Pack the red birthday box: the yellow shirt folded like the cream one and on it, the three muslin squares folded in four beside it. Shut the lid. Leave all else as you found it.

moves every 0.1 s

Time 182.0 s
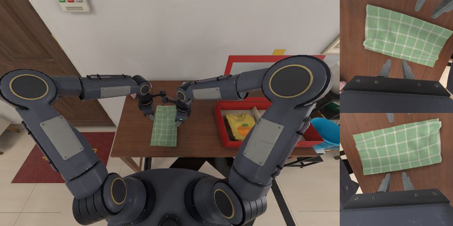C554 R513650344489599499511502599032e566544302 L479650352512599500512499401031e417557308 E500554

R498503509502493501500 L509503491501507500500
R498503507501493500500 L509503492501507500500
R498502506501494500500 L509502493500506500500
R499501504 L505501496500504500500
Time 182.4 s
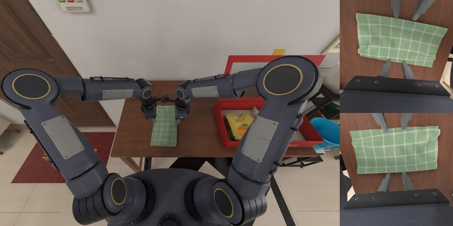C554 R513651347488599500502501600032e566546306 L482651350512599500502500400031e418558309 E500554

hold
R500499499500500500500
R500499499 L500499499
R500500499 L500500499
R499503499 L501502499
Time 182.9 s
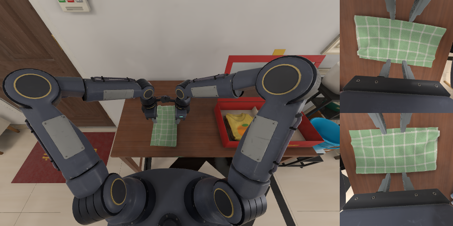C554 R512652348488599500500500600032e566546306 L483651349512599500500500400031e418558309 E500554

R498506499 L501506499
R497509498 L502510498
R496512498 L503512498
R496514498500499500500 L503514497
